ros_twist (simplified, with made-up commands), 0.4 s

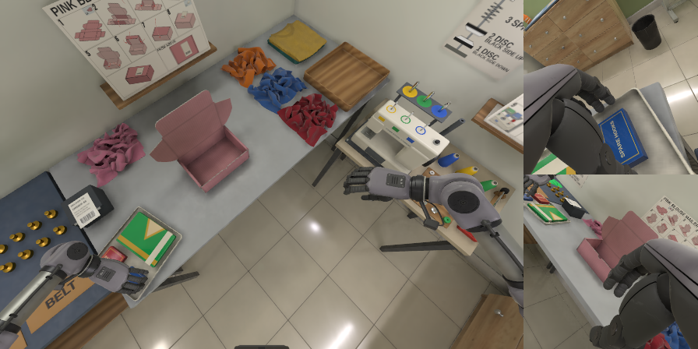R 388 -282 1054, 10 29 -95, 29 90 31, 47, tips 15 16 125, 23 78 125, 5 78 125, -14 78 122, -35 78 109. L 140 466 836, -2 -4 -100, 51 86 -5, 83, tips 15 2 124, 25 -96 125, 5 -96 126, -15 -96 122, -37 -91 108. Base. Head 0 69. Camera 216 0 1654, 36 0 -93, 0 -100 0

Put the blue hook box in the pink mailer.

right_twist: {linear: {x: 0.000, y: 0.000, z: 0.000}, angular: {x: 0.00, y: 0.00, z: 0.00}}
right_gripper: {position: 0.046}
right_thumb: {thumb_x: 0.000, thumb_y: 0.000, thumb_z: 0.000}
right_index: {index_x: 0.000, index_y: 0.000, index_z: 0.000}
right_middle: {middle_x: 0.000, middle_y: 0.000, middle_z: 0.000}
right_ring: {ring_x: 0.000, ring_y: 0.000, ring_z: 0.000}
right_little: {little_x: 0.000, little_y: 0.000, little_z: 0.000}
left_twist: {linear: {x: 0.001, y: -0.001, z: -0.040}, angular: {x: 0.00, y: 0.00, z: 0.00}}
left_gripper: {position: 0.083}
left_thumb: {thumb_x: 0.000, thumb_y: 0.000, thumb_z: 0.000}
left_index: {index_x: 0.000, index_y: 0.000, index_z: 0.000}
left_middle: {middle_x: 0.000, middle_y: 0.000, middle_z: 0.000}
left_ring: {ring_x: 0.000, ring_y: 0.000, ring_z: 0.000}
left_little: {little_x: 0.000, little_y: 0.000, little_z: 0.000}
cmd_vel: {linear: {x: 0.000, y: 0.000}, angular: {z: 0.000}}
head: {pan: 0.00, tilt: 0.00}
